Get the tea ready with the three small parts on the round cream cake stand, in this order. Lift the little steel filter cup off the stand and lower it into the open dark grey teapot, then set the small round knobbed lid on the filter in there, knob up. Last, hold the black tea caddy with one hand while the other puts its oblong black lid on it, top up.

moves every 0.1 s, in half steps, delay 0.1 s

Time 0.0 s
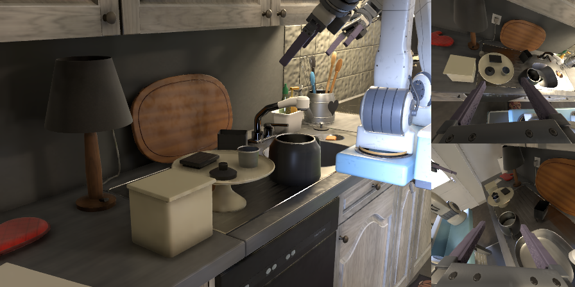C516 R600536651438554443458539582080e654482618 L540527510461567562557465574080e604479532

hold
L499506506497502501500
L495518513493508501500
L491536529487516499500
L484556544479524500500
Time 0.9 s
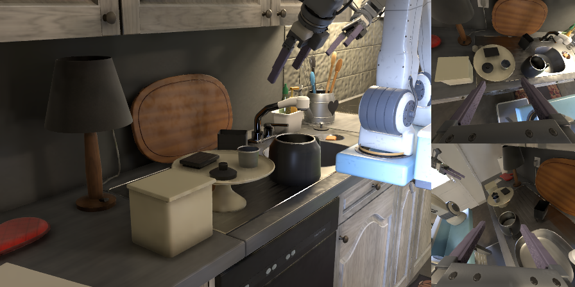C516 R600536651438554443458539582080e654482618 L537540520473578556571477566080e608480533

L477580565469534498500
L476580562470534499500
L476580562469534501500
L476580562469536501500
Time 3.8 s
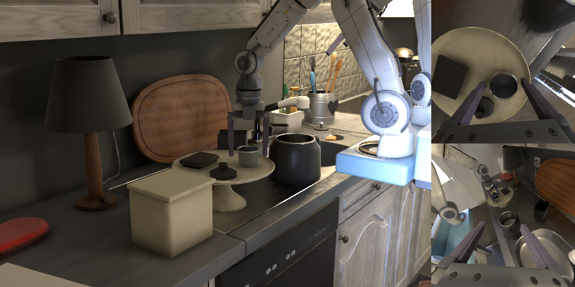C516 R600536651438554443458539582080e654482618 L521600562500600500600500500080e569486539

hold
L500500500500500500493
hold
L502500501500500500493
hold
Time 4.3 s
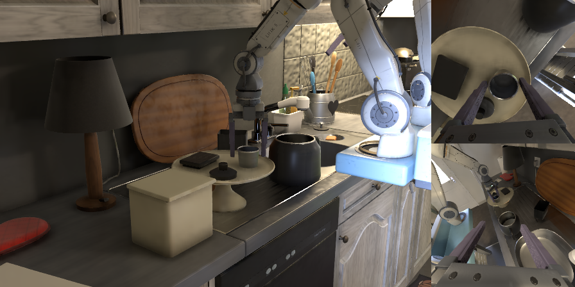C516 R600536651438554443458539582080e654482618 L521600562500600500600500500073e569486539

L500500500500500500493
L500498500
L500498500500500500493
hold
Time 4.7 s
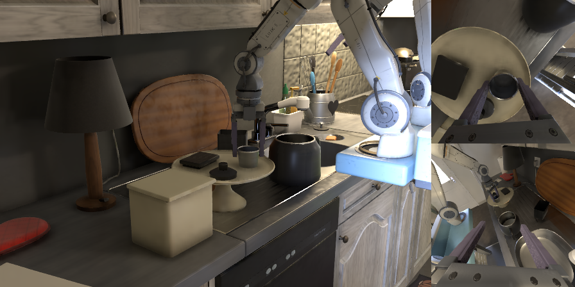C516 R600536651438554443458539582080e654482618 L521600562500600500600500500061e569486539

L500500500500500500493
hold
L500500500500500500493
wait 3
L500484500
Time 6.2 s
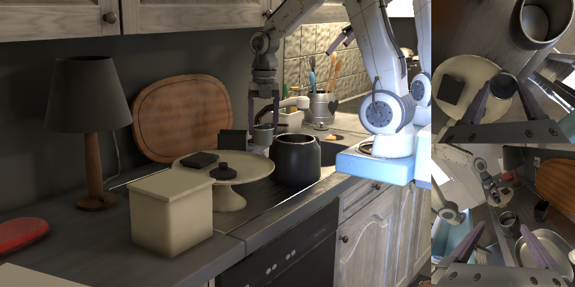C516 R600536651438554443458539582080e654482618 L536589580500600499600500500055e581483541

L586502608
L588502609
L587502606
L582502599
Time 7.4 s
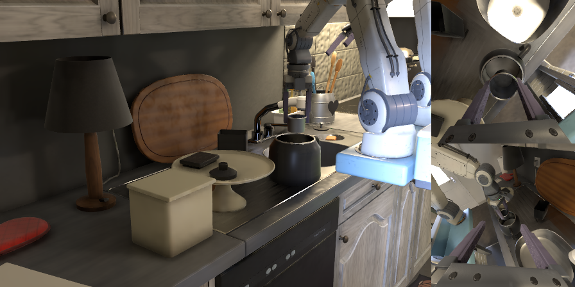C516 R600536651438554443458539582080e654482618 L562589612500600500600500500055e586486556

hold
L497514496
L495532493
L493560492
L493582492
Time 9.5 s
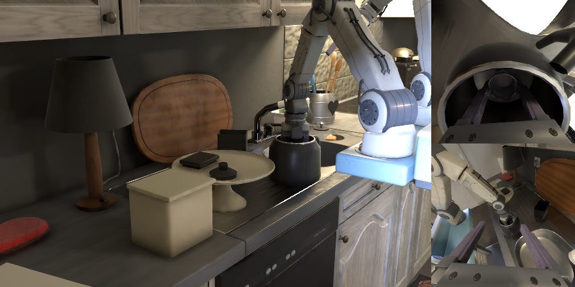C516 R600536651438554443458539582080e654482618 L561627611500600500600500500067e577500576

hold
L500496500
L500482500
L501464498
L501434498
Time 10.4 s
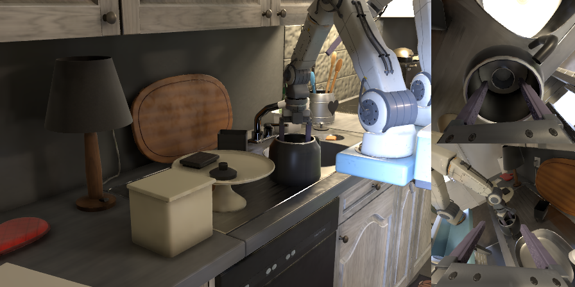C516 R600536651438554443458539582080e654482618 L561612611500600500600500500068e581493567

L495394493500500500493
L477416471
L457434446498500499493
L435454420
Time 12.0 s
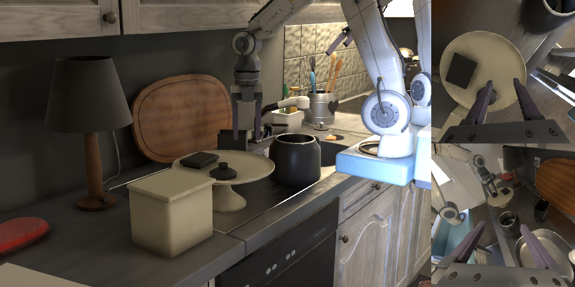C516 R600536651438554443458539582080e654482618 L518588559501600501600499500047e574484535

L429528414
L448522434
L465516455
L481510476
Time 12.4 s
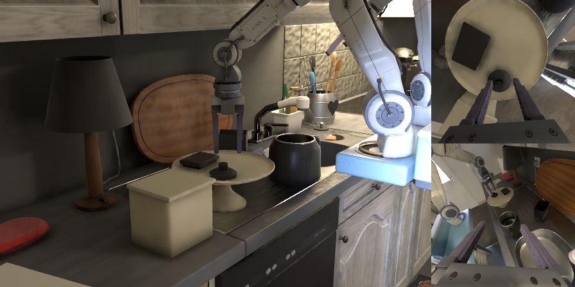C516 R600536650438554443458539582080e654482618 L506593544501600500600499500047e564487532

L490504490
hold
hold
hold
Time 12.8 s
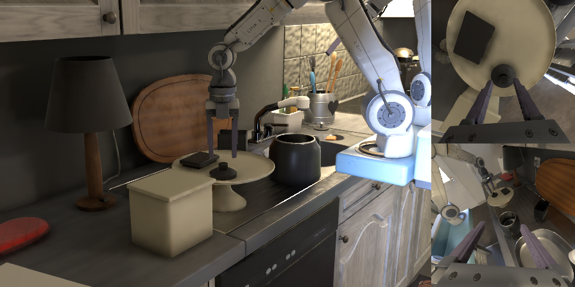C516 R600536651438554443458539582080e654482618 L503594541500600500600500500047e562488531

L502508501
L502518501
L503530502
L502536501
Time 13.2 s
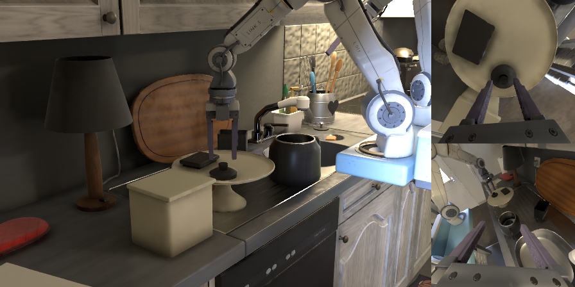C516 R600536651438554443458539582080e654482618 L503597541500600500600500500047e561489531

L502534501
L500528500
L500516500
hold
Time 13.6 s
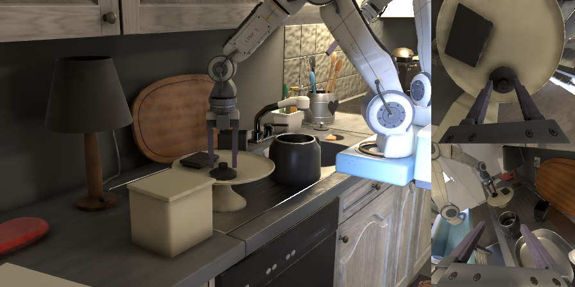C516 R600536651438554443458539582080e654482618 L503602541500600500600500500047e559490532

L500502500
hold
L500500500500500500493
hold
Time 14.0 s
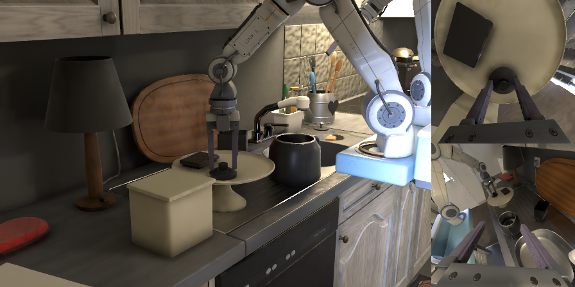C516 R600536651438554443458539582080e654482618 L503602541500600500600500500040e558490532

L500500500500500500493
hold
L500500500500500500493
hold
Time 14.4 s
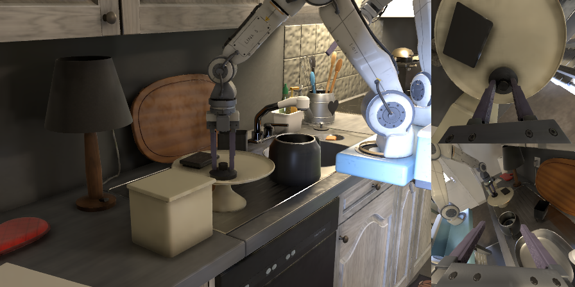C516 R600536651438554443458539582080e654482618 L503602541500600500600500500026e558490532

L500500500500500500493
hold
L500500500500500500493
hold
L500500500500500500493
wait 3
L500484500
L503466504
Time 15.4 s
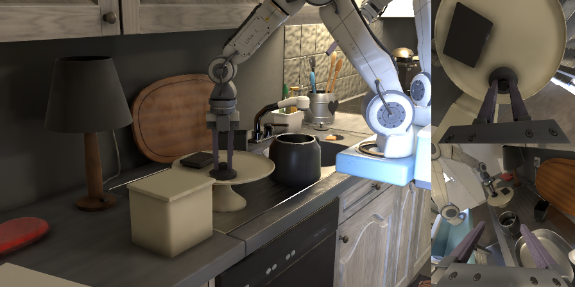C516 R600536651438554443458539582080e654482618 L503602541500600500600500500023e558490532

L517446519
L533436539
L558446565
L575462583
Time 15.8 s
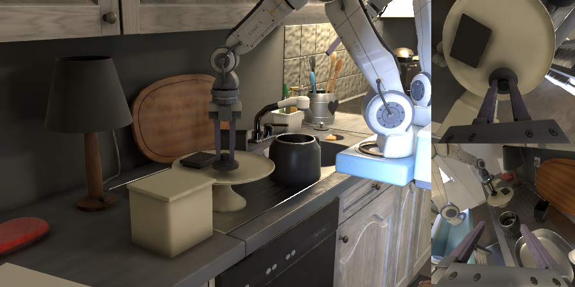C516 R600536650438554443458539582080e654482618 L506595544500600500600500500024e564487532

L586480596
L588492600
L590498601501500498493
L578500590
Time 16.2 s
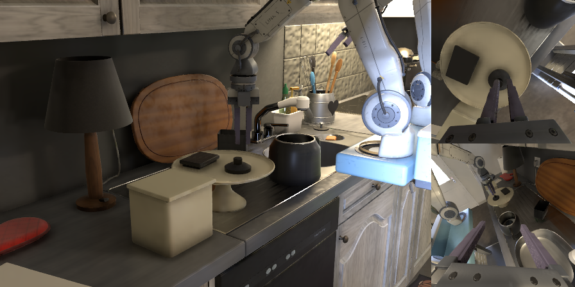C516 R600536651438554443458539582080e654482618 L519590559500600499600500500016e574484536

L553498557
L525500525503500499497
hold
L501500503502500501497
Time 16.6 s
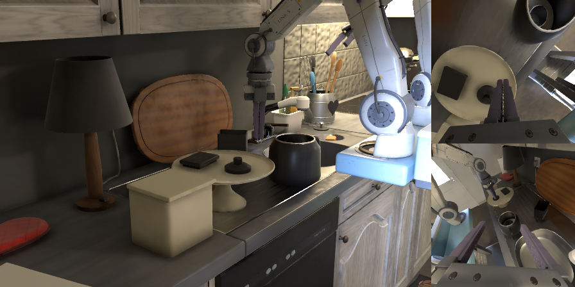C516 R600536651438554443458539582080e654482618 L529590570500600500600500500002e579483538

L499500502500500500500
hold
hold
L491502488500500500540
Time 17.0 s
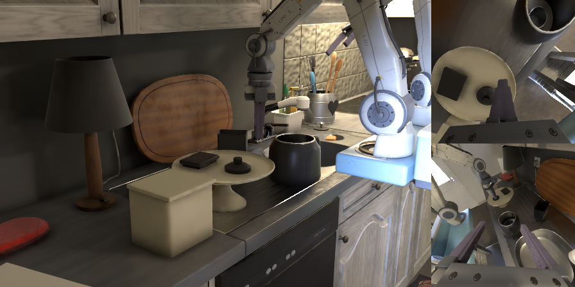C516 R600536651438554443458539582080e654482618 L529590571500600500600500500000e579483538

L478504474500500500540
L457510450500500500540
L440514432500500500519
L431516422
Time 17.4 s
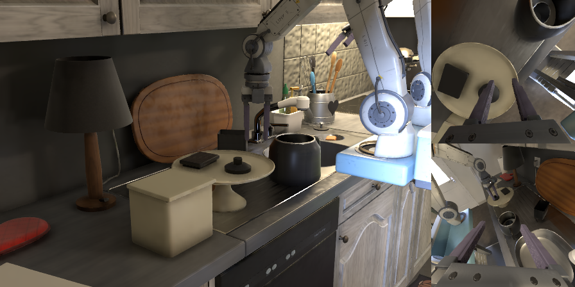C516 R600536651438554443458539582080e654482618 L526591567500600500600500500040e577483538

L435514424
L448510441
L465506460
L482504479
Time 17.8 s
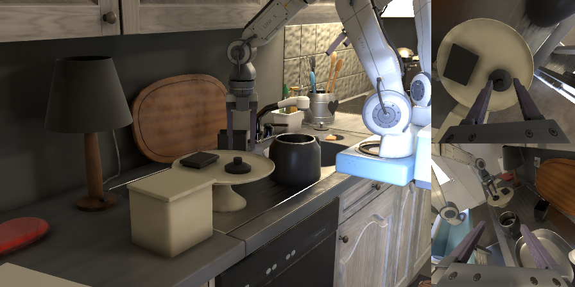C516 R600536651438554443458539582080e654482618 L515593555500600500600500500047e570485535

L492502489
hold
hold
hold
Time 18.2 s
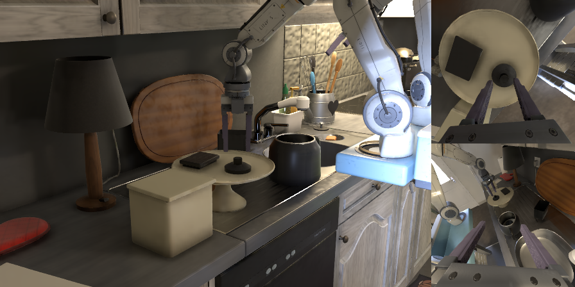C516 R600536651438554443458539582080e654482618 L513594552500600500600500500047e569485534

hold
L502510501
L504520500
L506532501
L504538500
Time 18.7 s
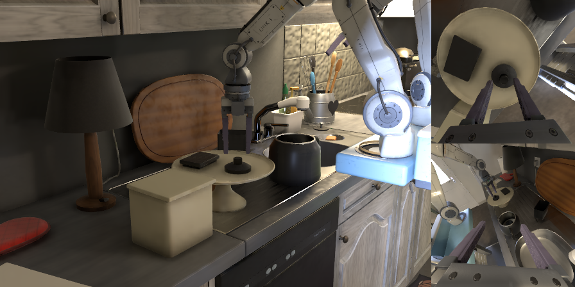C516 R600536651438554443458539582080e654482618 L513596552500600500600500500047e568486535

L502536501
L500530500
L503518499
L500508500
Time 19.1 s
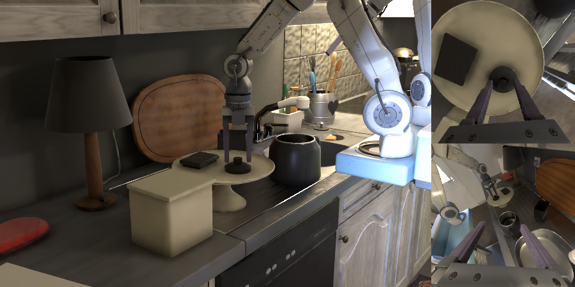C516 R600536651438554443458539582080e654482618 L513601552500600500600500500047e565487536

hold
hold
L500500500500500500493
hold
L500500500500500500493
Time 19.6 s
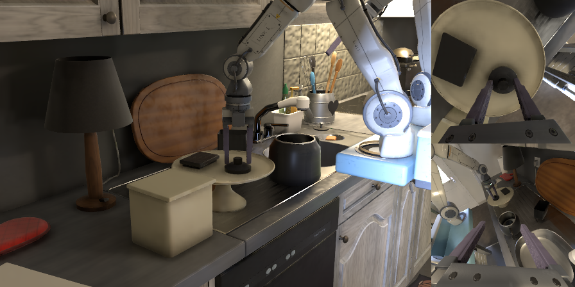C516 R600536651438554443458539582080e654482618 L513602552500600500600500500040e564488536

hold
L500500500500500500493
hold
L500500500500500500493
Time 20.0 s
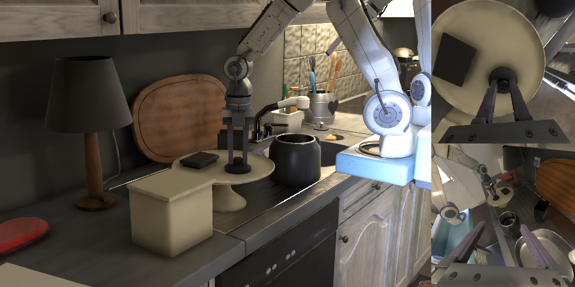C516 R600536651438554443458539582080e654482618 L513602552500600500600500500026e564488536

hold
L500500500500500500493
hold
L500500500500500500493
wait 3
L500484500
L503468502
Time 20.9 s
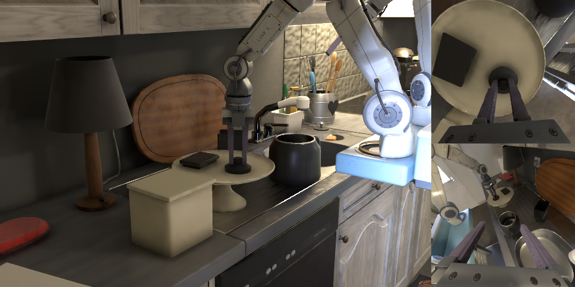C516 R600536651438554443458539582080e654482618 L513602552500600500600500500023e564488536

L515448518
L531438536
L553446562
L570460579
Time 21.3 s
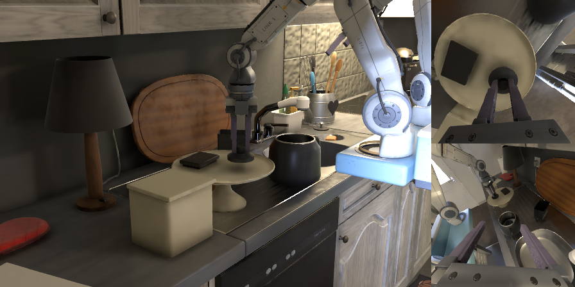C516 R600536651438554443458539582080e654482618 L516594556500600500600500500023e570485535

L581478592
L585490598
L586496599
L588500600
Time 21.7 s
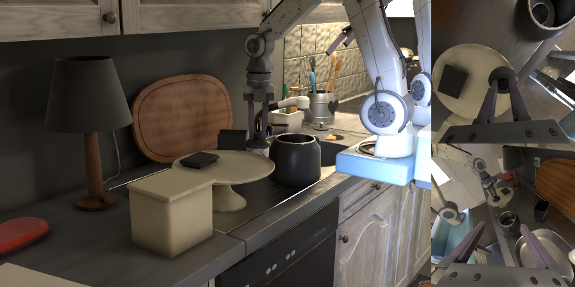C516 R600536650438554443458539582080e654482618 L530590571500600499600500500023e578483538

L588498600
L588500600
L586498599
L585500598
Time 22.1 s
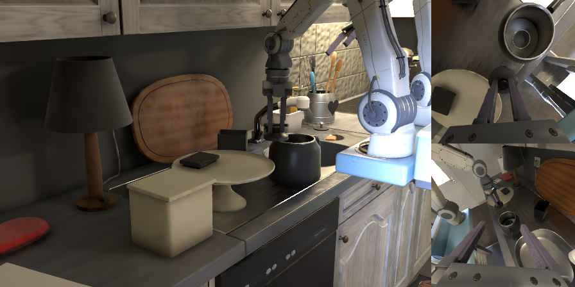C516 R600536650438554443458539582080e654482618 L545590588500600499600500500023e583482542

L580498591
L569500580
L551500561
L535500540
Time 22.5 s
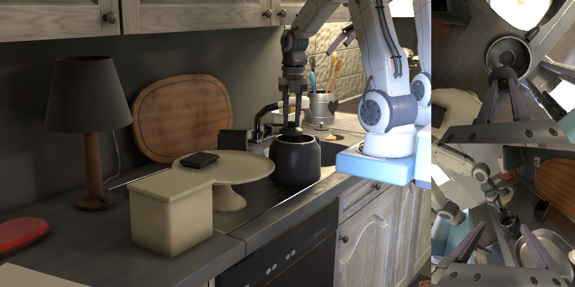C516 R600536651438554443458539582080e654482618 L558590603500600500600500500023e586484549

L519500520
L508498509
hold
hold
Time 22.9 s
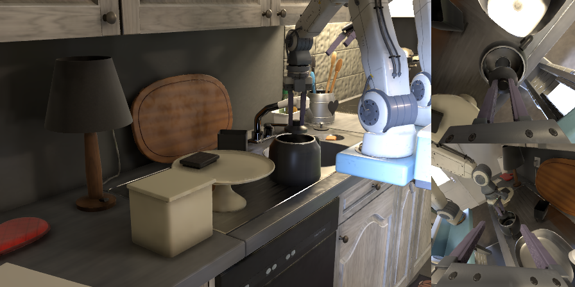C516 R600536651438554443458539582080e654482618 L561590607500600500600500500023e587484552

L502500501
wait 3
L499512506
L498530515
L498556520
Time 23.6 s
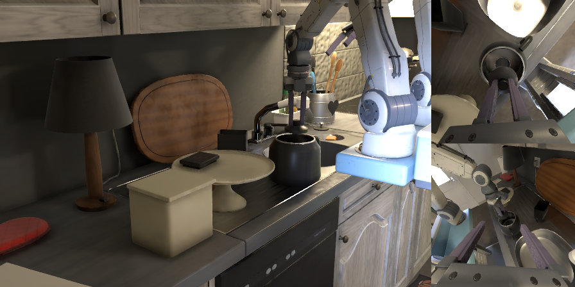C516 R600536650438554443458539582080e654482618 L561590607500600500600500500023e587485552

L498578520
L498592512
L499594506
L499578502
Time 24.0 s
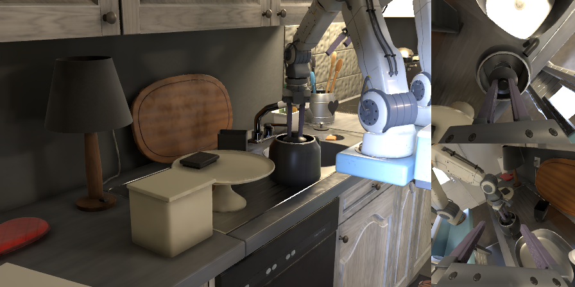C516 R600536651438554443458539582080e654482618 L561602610500600500600500500023e583489561

L500560500
L500542500
L500530500
L500522500
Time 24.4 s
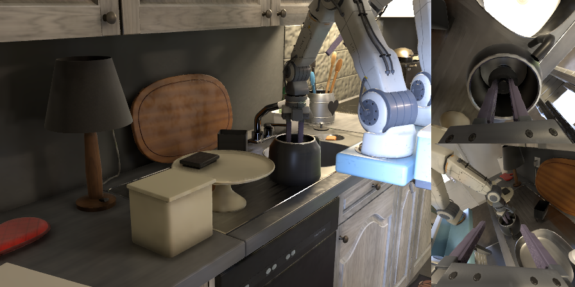C516 R600536651438554443458539582080e654482618 L561613610500600500600500500023e580493567

L500516500
L500510500
hold
hold
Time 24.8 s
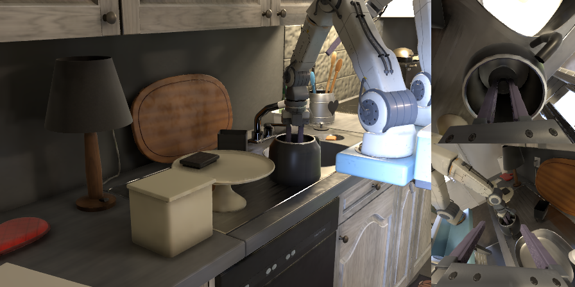C516 R600536651438554443458539582080e654482618 L561617610500600500600500500023e579495569

L500502500500500500517
hold
hold
hold
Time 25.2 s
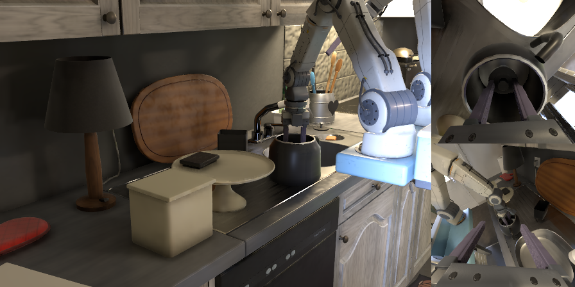C516 R600536651438554443458539582080e654482618 L561617610500600500600500500040e579495569

R498502499 L501498498
R488512500502502501500 L501486498
R476526502504506500500 L500468500
R452550503509512500500 L500440500
R429572504512518500500 L499416502
